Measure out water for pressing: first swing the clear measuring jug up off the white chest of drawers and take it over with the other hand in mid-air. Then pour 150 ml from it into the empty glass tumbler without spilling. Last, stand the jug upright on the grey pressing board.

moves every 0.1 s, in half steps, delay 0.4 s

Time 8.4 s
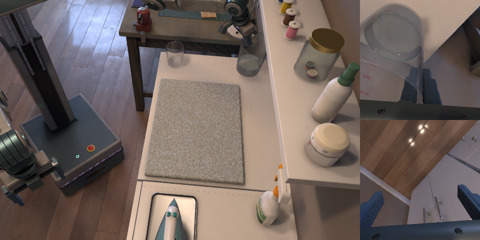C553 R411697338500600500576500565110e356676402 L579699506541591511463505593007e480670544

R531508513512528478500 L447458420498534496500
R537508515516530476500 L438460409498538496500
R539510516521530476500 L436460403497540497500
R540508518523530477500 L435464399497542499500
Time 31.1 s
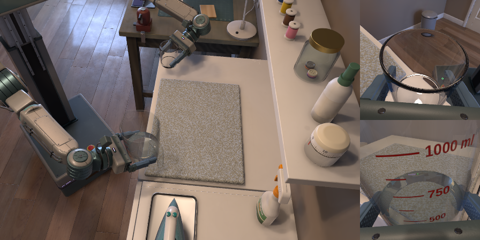C553 R481705381583530548551497414107e367676414 L489713490429543445439500579074e459681581

R502488495485504485500 L446486384
R502486495484502487500 L447490383
R502484495484500487500 L447494383
R502484495484500487500 L447498383
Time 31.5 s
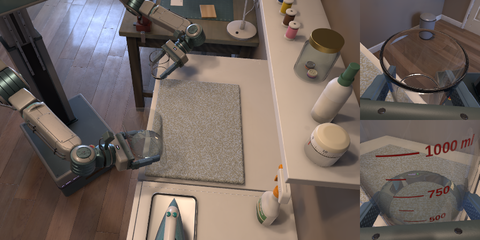C553 R484705382586528543548488413107e368677417 L481710470427543447442500581074e456691564

R500484496484500487500 L445500382499498498500
R500484496484500487500 L445502382499496498500
R498484496484500487500 L444506385499494498500
R498484496484500487500 L445508388499492498500
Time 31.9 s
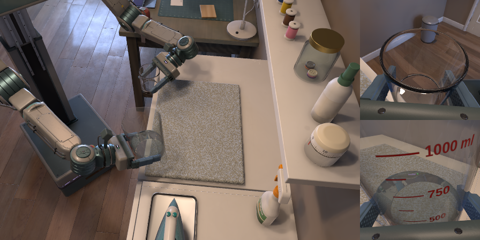C553 R485703380588525540546476414107e368678418 L472710449427543448442500581074e450698545

R499484498486500486500 L447508392499490498500
R499484498486500488500 L454508404499488498500
R497486499487500490500 L460506419500486500500
R496488502490500491500 L471506441500488500500
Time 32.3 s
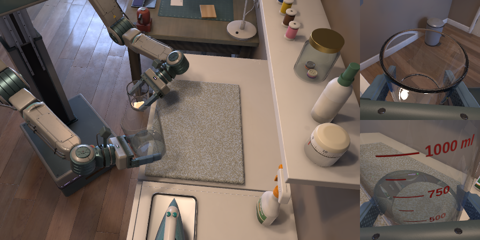C553 R486702379590522538543464417107e368678418 L463711429428543446440500580074e442702526

R496488502492500492500 L479502459500490500500
R497488503493500494500 L487498479
R496488502494500496500 L492496492
hold
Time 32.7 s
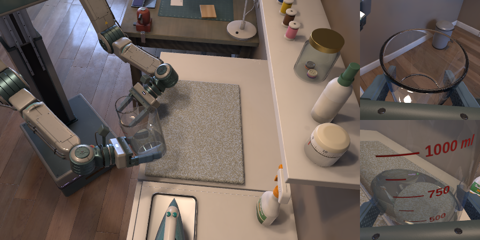C553 R487700378591519536541455421107e368679418 L456714412432544441435500576074e434702512

hold
hold
hold
hold
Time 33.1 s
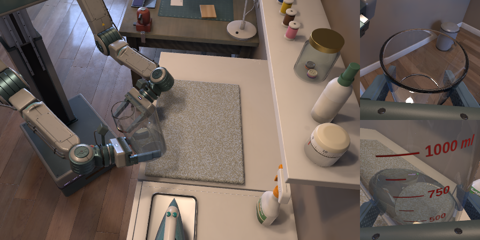C553 R487699378592518535539451422107e367679419 L454714408434544439432500574074e430703509

hold
hold
hold
R495492504497500499500
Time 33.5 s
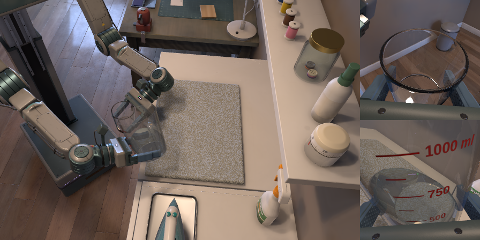C553 R487699378592518535539450423107e367679419 L454714408434544439432500574074e430703509

R495488504494500496500
R494484507485500491500
R493480509478500483500
R490478513471500477500
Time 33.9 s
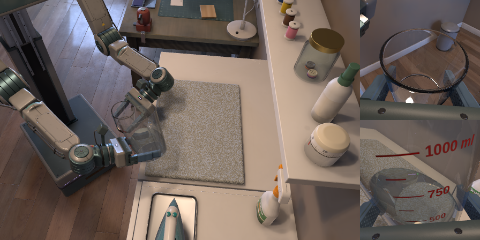C553 R487699378592518535539450423107e367679419 L454714408434544439432500574074e430703509

R489478515469500476500
R487474516469500476500
R487472516470500475500
R486472514473500477500
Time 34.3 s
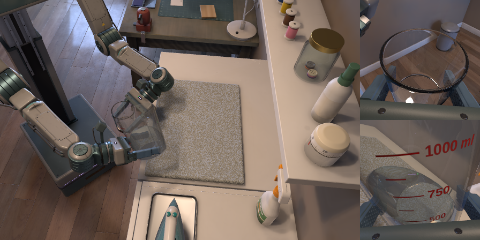C553 R486698379593515534536441428107e367681420 L454714408434544439432500574074e430703509

R488472514476500479500
R491470510480500482500
R494472507481500486500
R495476504487500490500
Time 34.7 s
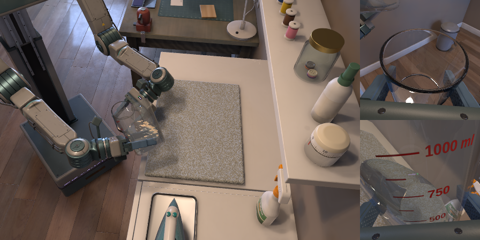C553 R485694381595508531526424441107e365685424 L454714408434544439432500574074e430703509

R495480504491500493500
hold
R494488502497500497500
R496490502
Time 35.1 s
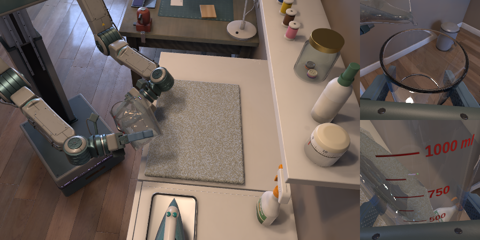C553 R484690383595502531518414451107e363687427 L454714408434544439432500574074e430703509

R496490502498500496500
hold
R495492504497500497500
R495490504
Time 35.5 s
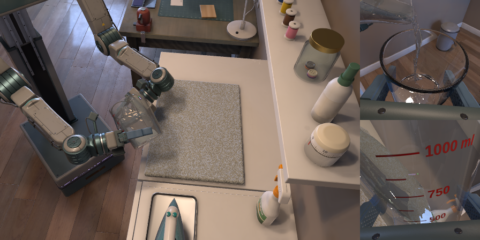C553 R484689383595501531515412454107e363688427 L454714408434544439432500574074e430703509

hold
R496490502499498498500
R496492502
R496490502497500497500
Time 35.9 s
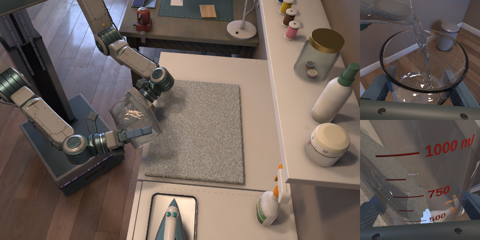C553 R484688383595500530514411456107e363688427 L454714408434544439432500574074e430703509

hold
R495490504497500497500
R495490504
hold
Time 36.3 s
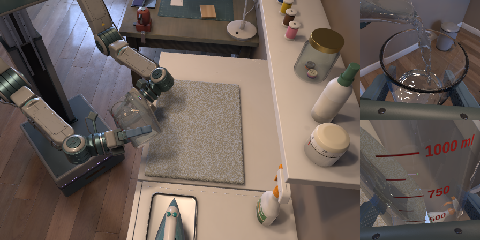C553 R484688383595499531514411457107e363687427 L454714408434544439432500574074e430703509

R496490502499500498500
R496490502497500497500
R494490502
R495490504497500497500
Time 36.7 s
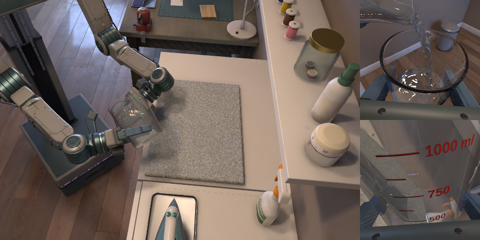C553 R483687383595499531512410459107e363688427 L454714408434544439432500574074e430703509

hold
R497490503498500496500
R496490502
R494490502497500497500
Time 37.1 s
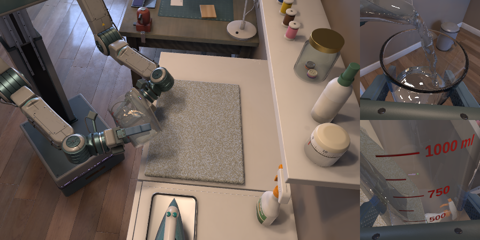C553 R483686383595498531511409460107e363688427 L454714408434544439432500574074e430703509

R494490502
R495490504497500499500
R495490504497500499500
hold
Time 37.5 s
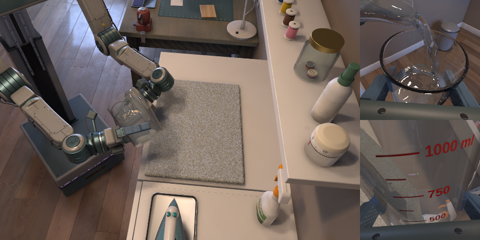C553 R483686383595497531510408461107e363688427 L454714408434544439432500574074e430703509

R496492502499500498500
hold
R496494502
hold
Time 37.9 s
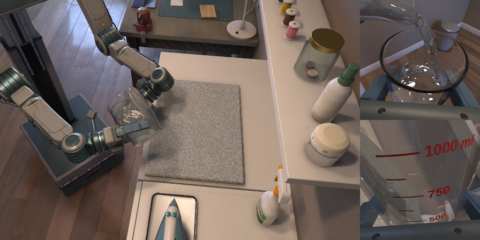C553 R483685384595497531509407463107e363688428 L454714408434544439432500574074e430703509

R496496502
R498502501506500504500
R499508498510500509500
R499514498515500511500
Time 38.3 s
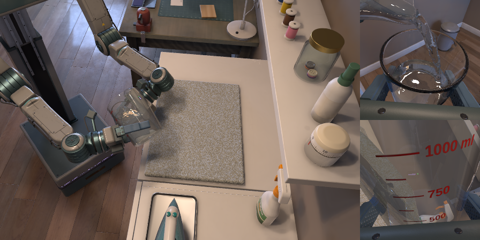C553 R483685383595496531509407464107e363688428 L454714408434544439432500574074e430703509

R499516498515500511500
R498514501513500510500
R498508501509500507500
R496502502
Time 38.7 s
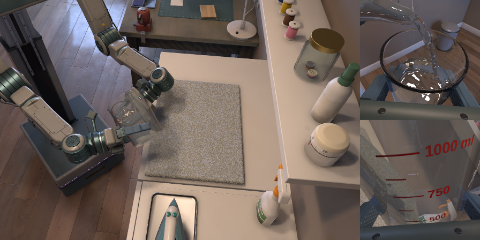C553 R483686383595498531511409460107e363688427 L454714408434544439432500574074e430703509

hold
hold
hold
hold
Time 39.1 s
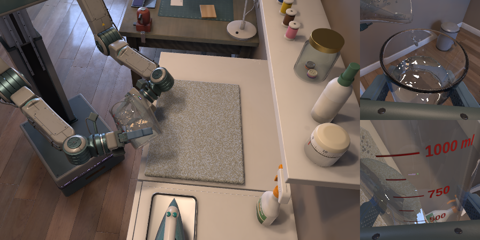C553 R484689383595501531516413454107e363687427 L454714408434544439432500574074e430703509

hold
hold
hold
hold
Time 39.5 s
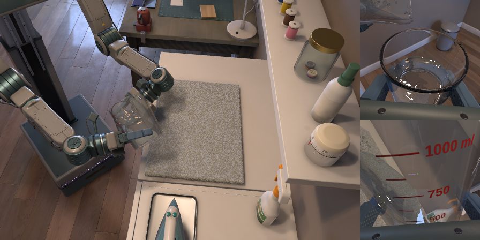C553 R484689383595501531516413453107e363687427 L454714408434544439432500574074e430703509

hold
hold
hold
hold
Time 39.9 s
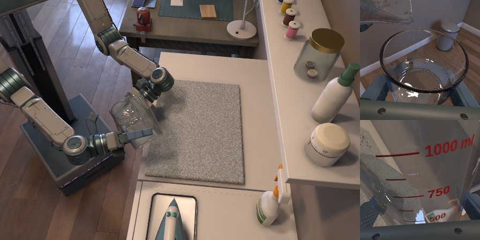C553 R484689383595501531516413453107e363687427 L454714408434544439432500574074e430703509

hold
hold
R494488502497500497500
R495482504492502492500
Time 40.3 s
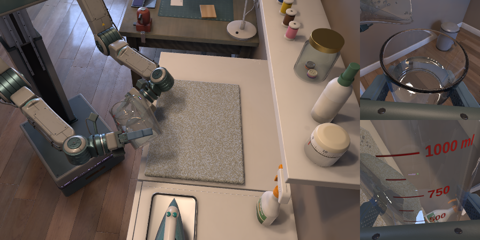C553 R484689383595501531516413453107e363687427 L454714408434544439432500574074e430703509

R493474505487502490500
R494472507484500487500
R494474507485500489500
R496478506490500491500
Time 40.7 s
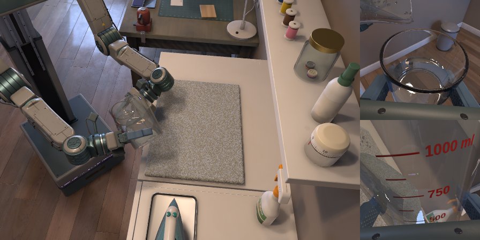C553 R484689383595501531516412454107e363687427 L454714408434544439432500574074e430703509

hold
R496490502498500496500
hold
hold
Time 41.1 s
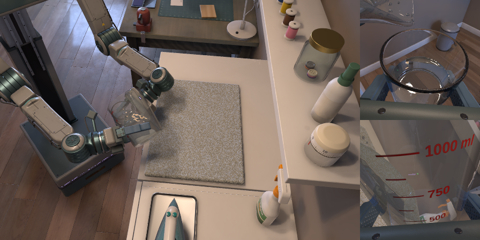C553 R483685383595497531510408462107e363688428 L454714408434544439432500574074e430703509

hold
R496496502501500502500
R496502502506500504500
R498510501510500509500
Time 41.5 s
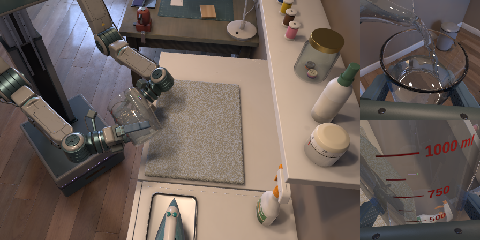C553 R483685383595496531508407464107e363688428 L454714408434544439432500574074e430703509

R499516498515500511500
R499516498515500511500
R499512498513500510500
R498508501509500507500
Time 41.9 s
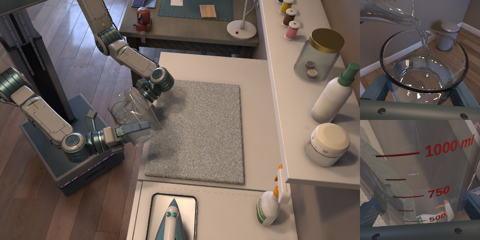C553 R483685383595497531509408462107e363688428 L454714408434544439432500574074e430703509

R496502502506500504500
hold
hold
hold
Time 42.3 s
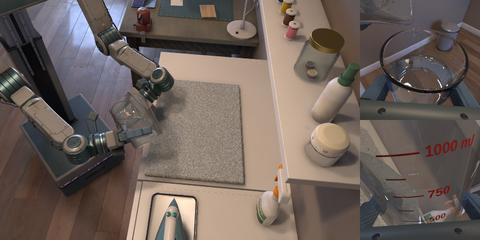C553 R484689383595501530515412455107e363688427 L454714408434544439432500574074e430703509

hold
hold
hold
hold
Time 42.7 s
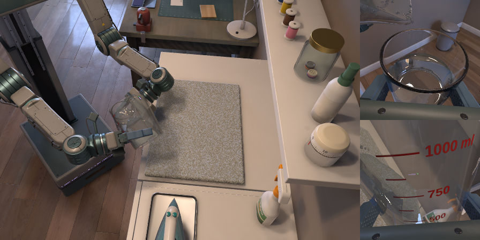C553 R484689383595501530516413453107e363687427 L454714408434544439432500574074e430703509

hold
hold
hold
hold
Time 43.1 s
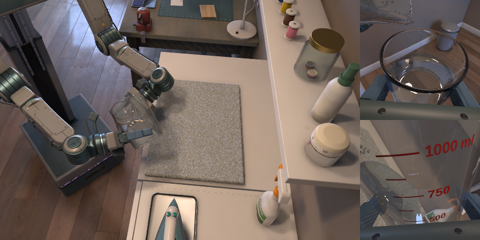C553 R484689383595501530516413453107e363687427 L454714408434544439432500574074e430703509

hold
hold
R496500502503500503500 L503494512
R498506501507498506500 L507492523
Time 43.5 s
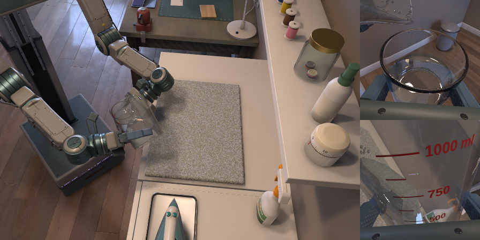C553 R484689383595501530516413453107e363687427 L454714408434544439432500574074e430703509

R500512500513498510500 L516492543500498500500
R501516497519500514500 L523488562501498502500
R502520495525500518500 L534486581
R505520491529500523500 L540482598
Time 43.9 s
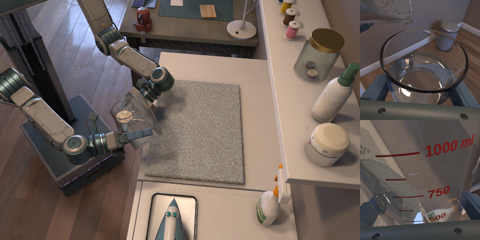C553 R484690383595502531517414453107e363687427 L454714408434544439432500574074e431703509

R506520489531500524500 L545484609
R506518489532500526500 L547482615
R504514490532500526500 L546482617499502498500
R502512490532500526500 L545482620499504498500
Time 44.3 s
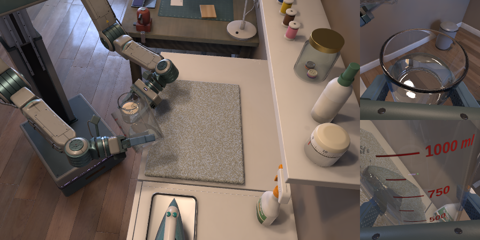C553 R485694382595506532524422443107e364686425 L459713419434544439432500573074e434704518

R500512494532502526500 L545484620
R499512498534502525500 L545486620500506500500
R502508504536502524500 L545490620500506500500
R505506507535502522500 L545490620500506500500
